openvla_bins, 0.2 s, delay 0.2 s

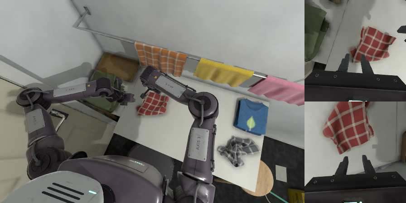R 26 -74 910, 14 14 98, -79 -57 20, 39. L -139 -9 899, 29 13 95, 96 0 -29, 31. Base. Camera 988, -9 -32 -94

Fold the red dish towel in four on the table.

117 120 130 129 129 114 83 128 129 126 134 125 154 72 128 128 128
